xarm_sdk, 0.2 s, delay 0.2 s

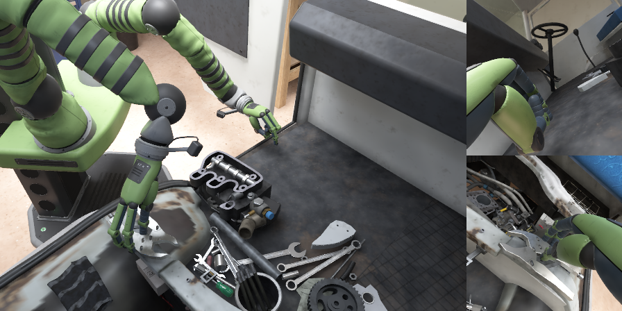R 419 -551 236, 4 -1 -100, -52 -85 -1, 24, tips 18 69 140, 27 109 145, 6 106 144. L 697 -82 65, 57 -51 -64, -45 46 -77, 0, tips 22 -47 91, 15 -41 144, 6 -33 81. Camera 612 -1008 868, -4 73 -69, 100 6 1
right.set_servo_cartesian([419.1, -551.4, 236.3, -179.6, -2.2, -31.4])
right.set_gripper_position(171)
right.move_thumb(17.6, 69.0, 139.6)
right.move_index(26.9, 109.2, 144.5)
right.move_middle(6.0, 106.2, 144.2)
left.set_servo_cartesian([697.1, -82.4, 64.8, -130.0, 2.0, -133.3])
left.set_gripper_position(0)
left.move_thumb(21.9, -47.5, 91.5)
left.move_index(15.5, -41.4, 143.5)
left.move_middle(6.4, -33.1, 81.2)

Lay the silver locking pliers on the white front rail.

right.set_servo_cartesian([420.5, -553.9, 230.1, -181.5, -1.1, -35.9])
right.set_gripper_position(59)
right.move_thumb(23.4, 96.2, 124.8)
right.move_index(24.7, 87.0, 146.8)
right.move_middle(6.2, 97.2, 144.5)
left.set_servo_cartesian([696.9, -82.3, 65.1, -130.0, 2.0, -133.3])
left.move_thumb(21.9, -47.3, 91.4)
left.move_index(15.4, -41.8, 143.7)
left.move_middle(6.4, -33.1, 81.0)
